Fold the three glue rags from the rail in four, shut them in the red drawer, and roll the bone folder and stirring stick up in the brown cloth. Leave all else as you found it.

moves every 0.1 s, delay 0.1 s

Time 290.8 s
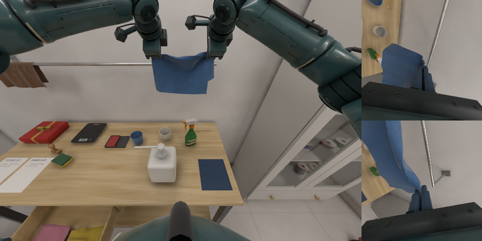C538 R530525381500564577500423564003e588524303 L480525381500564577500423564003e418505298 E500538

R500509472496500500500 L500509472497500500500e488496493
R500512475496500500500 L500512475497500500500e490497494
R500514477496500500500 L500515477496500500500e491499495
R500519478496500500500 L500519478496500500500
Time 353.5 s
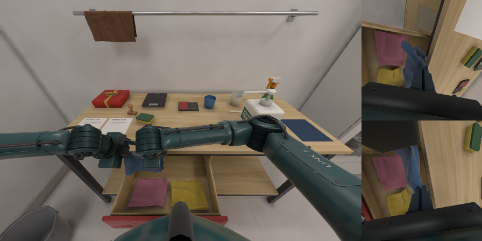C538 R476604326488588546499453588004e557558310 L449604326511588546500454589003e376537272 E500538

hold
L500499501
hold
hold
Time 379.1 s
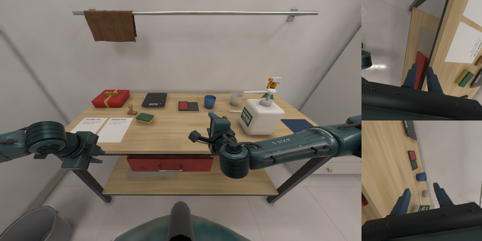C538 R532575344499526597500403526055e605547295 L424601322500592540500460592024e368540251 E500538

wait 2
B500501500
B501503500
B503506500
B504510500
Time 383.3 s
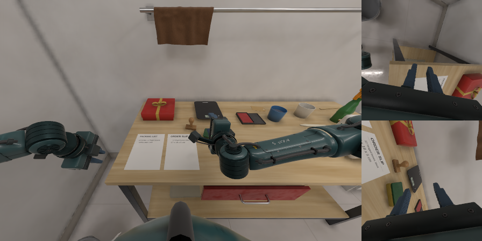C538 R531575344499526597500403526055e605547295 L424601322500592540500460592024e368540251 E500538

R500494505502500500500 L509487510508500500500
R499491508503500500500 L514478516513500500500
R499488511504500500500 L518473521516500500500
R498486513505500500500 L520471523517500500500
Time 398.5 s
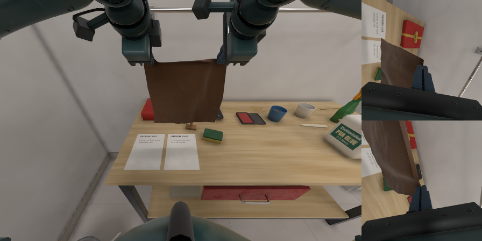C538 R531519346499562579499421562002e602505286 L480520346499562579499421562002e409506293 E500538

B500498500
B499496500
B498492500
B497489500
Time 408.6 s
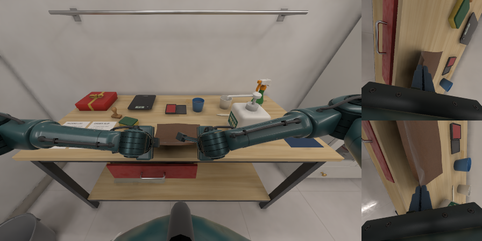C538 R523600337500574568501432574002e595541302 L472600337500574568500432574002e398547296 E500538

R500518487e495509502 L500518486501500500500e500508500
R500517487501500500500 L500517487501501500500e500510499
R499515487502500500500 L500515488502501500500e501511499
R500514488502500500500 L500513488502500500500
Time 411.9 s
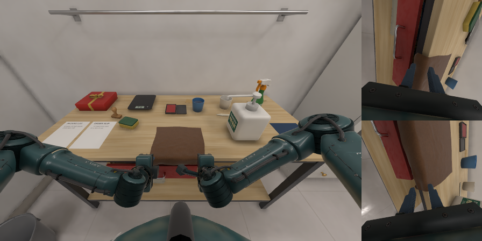C538 R523614324501567574501426567030e590553304 L471614324501567574501426567030e399559295 E500538

R500500494 L500500495
R500500491e497499502 L500500491
R500499488 L500499488
R500498488 L500498488
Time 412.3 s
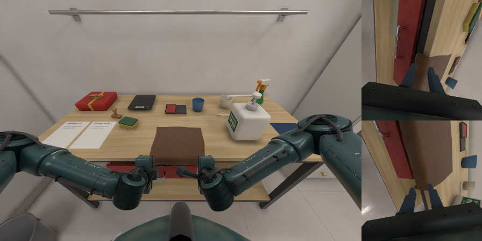C538 R523614321500567574501426567030e589553304 L471614321501567574501426567030e400560295 E500538

R500498489 L500497490
R501496493498500500500 L500496493498500500500
R502493496495500500500 L499494496495500500500
R507486498491500500500 L495486499491499500500
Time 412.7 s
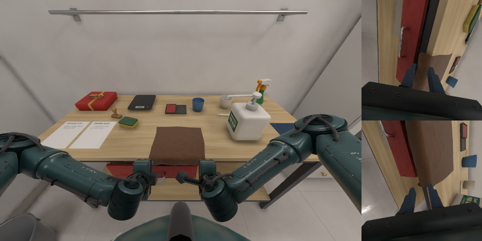C538 R523612317500568573501427568030e589553304 L471612317501568573501427568030e399559295 E500538

R512477499487500499500 L490476499487499500500e483472494
R515471499485500499500 L487470499485500500500e480465490
R515470499485500500500 L486470500485500500500
R514472500485500500500 L487472502484500500500
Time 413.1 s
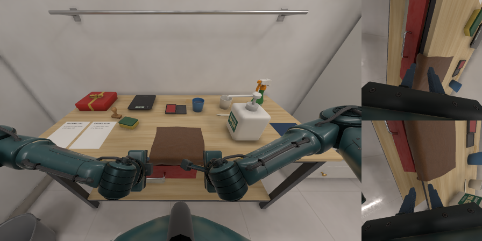C538 R528603316501581559500441581030e600542299 L467603317501580560501440580030e392548291 E500538

R513473501484500500500 L488473505484500500500
R513474503483500500500 L488474509483500500500
R513475505483500500500 L488475512483500500500
R513475507484500499500 L488475515483500500500
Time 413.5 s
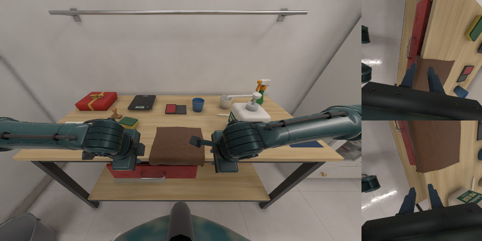C538 R533591317500592539501461592030e608533292 L462591320500592539501461592030e387539287 E500538

R512475507484500499500 L488475518483500500500
R510478507485500500500 L490478518485500500500
R508483506488500500500 L492483515489500500500
R505490504493500500500 L495490510493500500500
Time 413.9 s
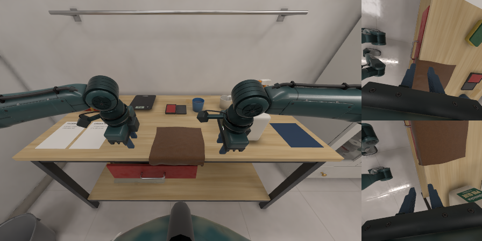C538 R538581320500598518500482598030e610530290 L458582326501598518501482598030e388535288 E500538

R502495501497500500500 L497495505
R500499500 L499499501
hold
hold
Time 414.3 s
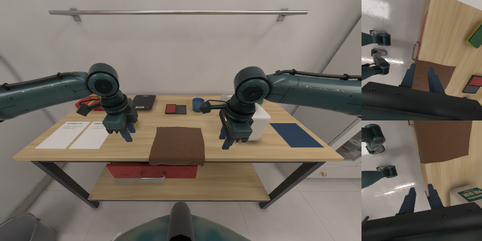C538 R539579320500599514500486599030e610529290 L456579328501599514501486599030e389534288 E500538

hold
hold
R500497500e500494499 L500497500e500494500
R500491500e500488499 L500491500e501488500
R500483500e500483500 L500483500e501483500
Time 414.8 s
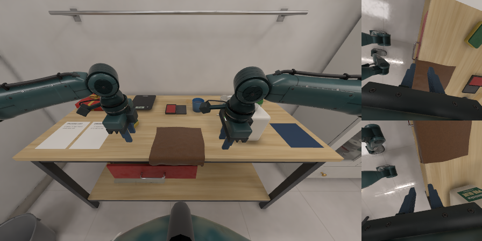C538 R539579320500599514500486599030e610528290 L456579328500599514501486599030e389533288 E500538

R500478500e500479500 L500478500e501479501
R500473500e500475500 L500473500e501476501
R500472500e500475500 L500472500e501475501
R500474500e500475500 L500474500e501475501
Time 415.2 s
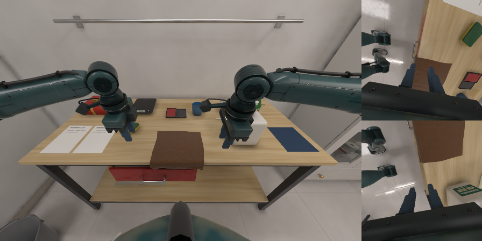C538 R539578320500599514500486599030e610528290 L456578328500599514501486599030e389533288 E500538

R500477500e500476500 L500477500e501476500
R500479500e500477500 L500479500e501477500
R500477500e500478500 L500477500e501477500
R500479500e500479500 L500479500e501479501
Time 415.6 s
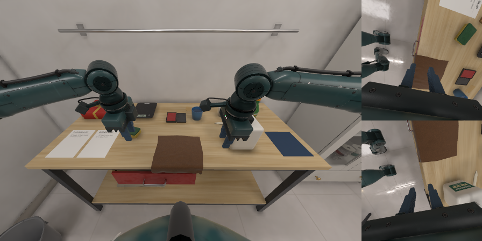C538 R539578320500599514500486599030e610528290 L456578328500599514501486599030e389533288 E500538

R500479500e500479500 L500479500e501479501
R500479500e500479500 L500480500e500479501
R500477500e500477500 L500477500e500477500
R500477500e500476500 L500477500e500476500
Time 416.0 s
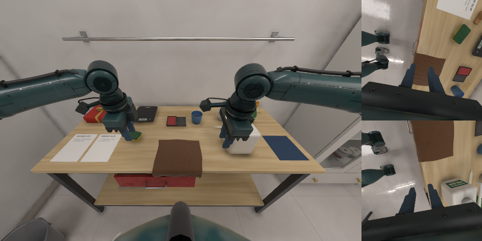C538 R539578320500599514500486599030e610528290 L456578328500599514501486599030e389533288 E500538

R500480500e500478500 L500480500e500477500
R500486500e500482500 L500486500e500482500
R500493500 L500493500
hold
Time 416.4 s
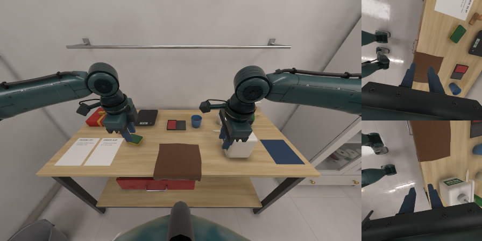C538 R539579320500599514500486599030e610528290 L456579328500599514501486599030e389533288 E500538

hold
hold
hold
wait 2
B500498500
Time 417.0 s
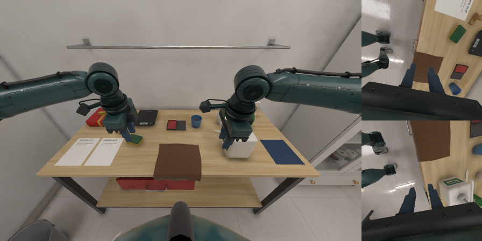C538 R539579320500599514500486599030e610528290 L456579328501599514501486599030e389533288 E500538

B500496500
B500495500
B500494500
R500500500 B501492500
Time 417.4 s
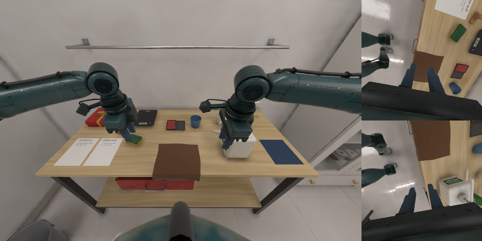C538 R539579320500599514500486599030e610528290 L456579328501599514501486599030e389533288 E500538

B501490500
B501489500
B500487500
B500486500
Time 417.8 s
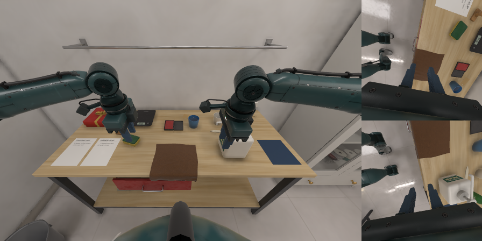C538 R539579320500599514500486599030e610528290 L456579328501599514501486599030e389533288 E500538

B501484500
B501483500
L500500500 B501481500
B501480500
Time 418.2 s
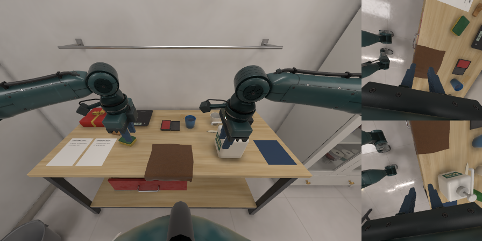C538 R539579320500599514500486599030e610528290 L456579328501599514501486599030e389533288 E500538

B501478499
B501477499
B501476500
B501475500
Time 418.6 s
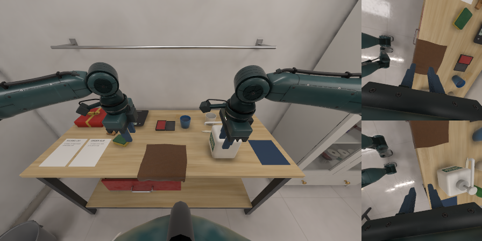C538 R539579320500599514500486599030e610528290 L456579328500599514501486599030e389533288 E500538

B501473500
B501472500
B502470500
B502469500
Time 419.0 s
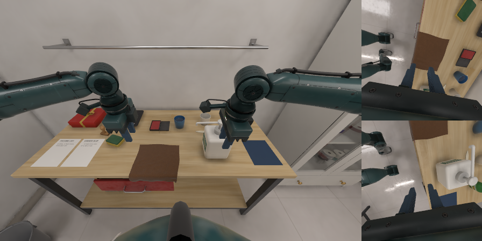C538 R539579320500599514500486599030e610528290 L456579328501599514501486599030e389533288 E500538

B502468500
B501468500
B501467499
B502466499
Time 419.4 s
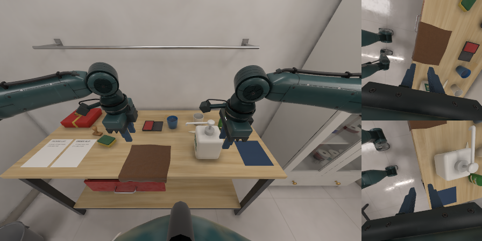C538 R539579320500599514500486599030e610528290 L456579328501599514501486599030e389533288 E500538

B502464500
B502463500
B501463500
B502462500
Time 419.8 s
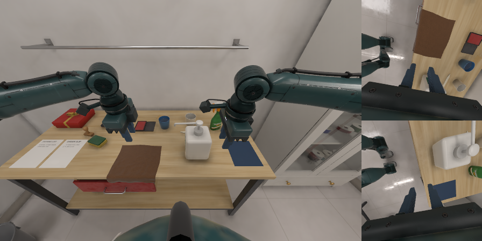C538 R539579320500599514500486599030e610528290 L456579328500599514501486599030e389533288 E500538

B502461500
B502461499
B502460499
B502460500
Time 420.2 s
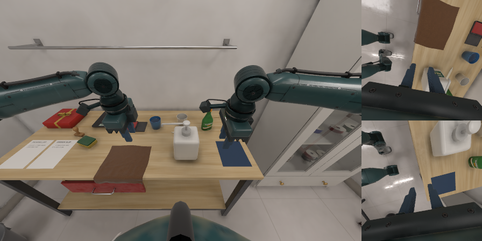C538 R539579320500599514500486599030e610528290 L456579328501599514501486599030e389533288 E500538

B502459500
B502459500
B502458500
B502457500
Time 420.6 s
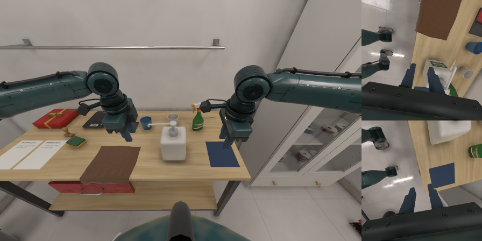C538 R539579320500599514500486599030e610528290 L456579328501599514501486599030e389533288 E500538

B502457499
B502457499
B502458500
B502457500
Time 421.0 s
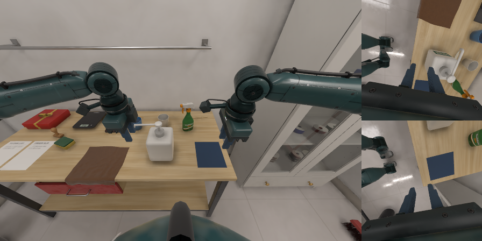C538 R539579320500599514500486599030e610528290 L456579328500599514501486599030e389533288 E500538

B502457500
B502457500
B502457500
B502457499
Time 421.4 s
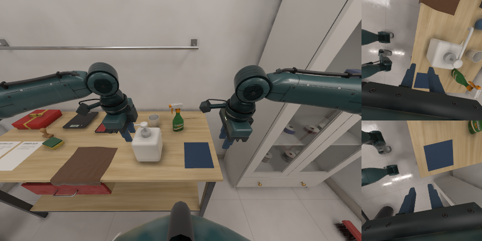C538 R539579320500599514500486599030e610528290 L456579328500599514501486599030e389533288 E500538

B502457499
B502458500
B502458500
B502459500
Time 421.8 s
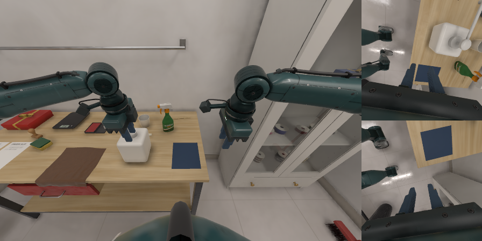C538 R539579320500599514500486599030e610528290 L456579328501599514501486599030e389533288 E500538

B502459500
B502459500
B502460499
B502461499
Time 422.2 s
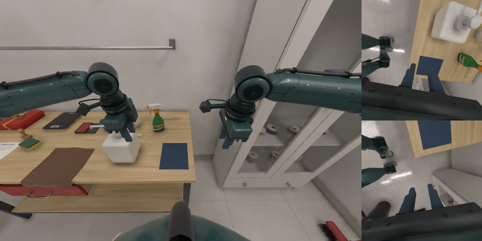C538 R539579320500599514500486599030e610528290 L456579328500599514501486599030e389533288 E500538

B502461500
B502462500
B502463500
B501464500
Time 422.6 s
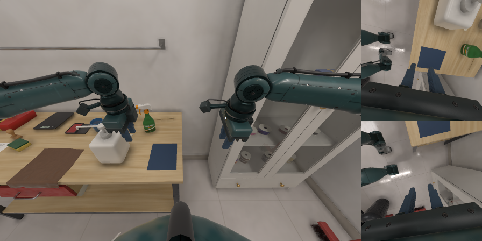C538 R539579320500599514500486599030e610528290 L456579328500599514501486599030e389533288 E500538

B501464500
B502465499
B502466499
B502467500
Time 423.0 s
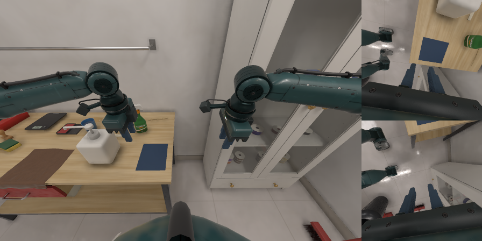C538 R539579320500599514500486599030e610528290 L456579328500599514501486599030e389533288 E500538

B501468500
B501470500
B501471500
B502472500
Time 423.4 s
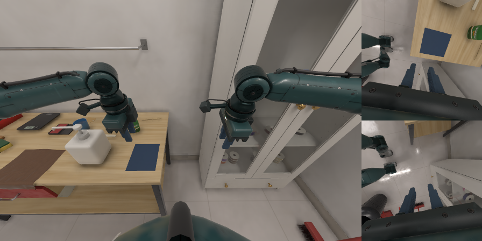C538 R539579320500599514500486599030e610528290 L456579328500599514501486599030e389533288 E500538

B502473500
B501474500
B501475500
B501477500
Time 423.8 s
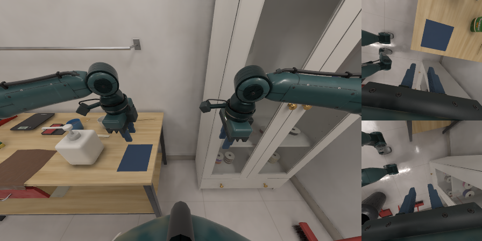C538 R539579320500599514500486599030e610528290 L456579328500599514501486599030e389533288 E500538

B501478499
B501480499
B501481500
B501483500
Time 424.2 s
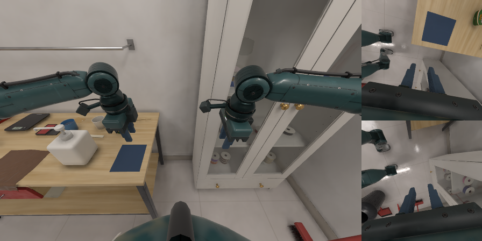C538 R539579320500599514500486599030e610528290 L456579328500599514501486599030e389533288 E500538

B501484500
B501486500
B500487500
B500489500
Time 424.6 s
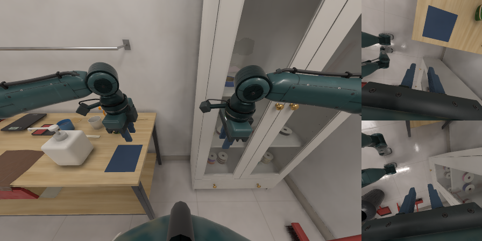C538 R539579320500599514500486599030e610528290 L456579328500599514501486599030e389533288 E500538

B500490500
B501492500
B501493500
B500495500
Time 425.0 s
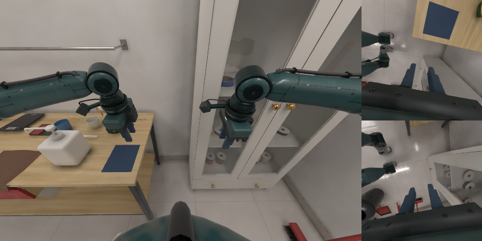C538 R539579320500599514500486599030e610528290 L456579328500599514501486599030e389533288 E500538

B500496500
hold
hold
hold
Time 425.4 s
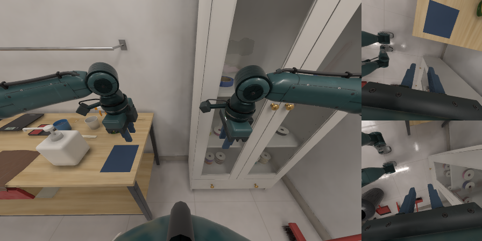C538 R539579320500599514500486599030e610528290 L456579328500599514501486599030e389533288 E500538

hold
hold
hold
L491500498499498500510
L481500496498495500500
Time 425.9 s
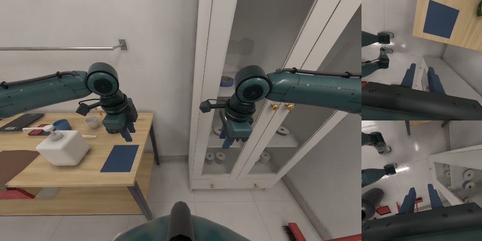C538 R539579320500599514500486599030e610528290 L456579328500599514501486599030e388533288 E500538

L469500493497491499500
L461500492497489499500
L457500491497488499500
L457500491496488500500
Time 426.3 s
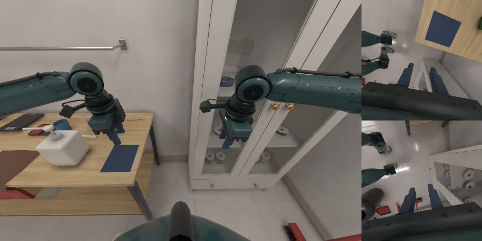C538 R539579320500599514500486599030e610528290 L443579326500599510488490599040e380535277 E500538

L457500491496488500500
L457500491496488500500
L456500491496487499500
L458500491496488499500
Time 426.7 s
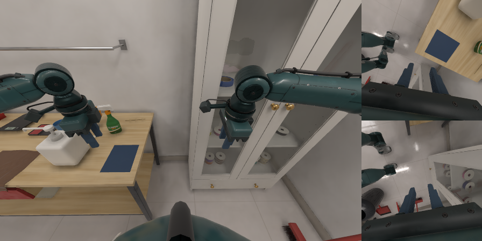C538 R539579320500599514500486599030e610528290 L425579322500600504471496595040e373537265 E500538

L466500493497490500500
L476500495498493500500
L487500497
L495500499499499501500
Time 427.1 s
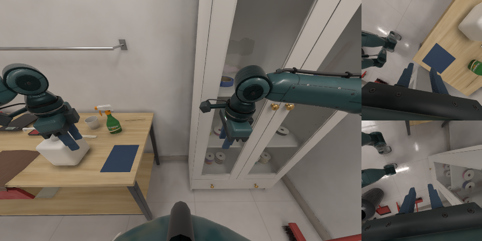C538 R539579320500599514500486599030e610528290 L412579319501600501458500591040e370539258 E500538

hold
hold
B501500499
B506501493
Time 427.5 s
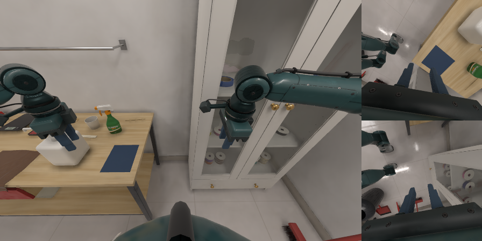C538 R539579320500599514500486599030e610528290 L411579319500600500458500591040e370539258 E500538

B516504481
B528506467
B540507453
B550508442
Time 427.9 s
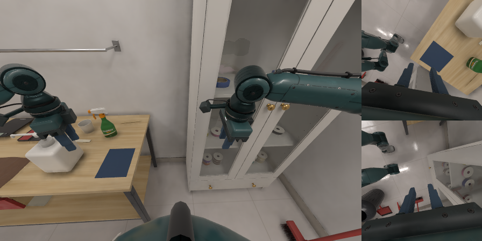C538 R539579320500599514500486599030e611528291 L411579319500600500458500591040e371539264 E500538

B557509433
B562510427
B566510423
B567510423
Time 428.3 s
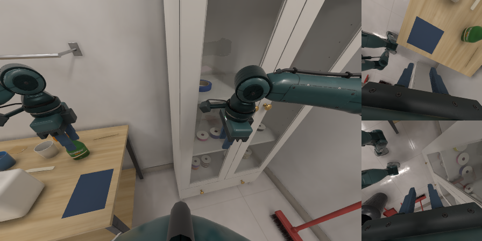C538 R539579320500599514500486599030e611528291 L411579319500600500458500591040e371539266 E500538

B565510425
B560510429
B554509436
B546507446
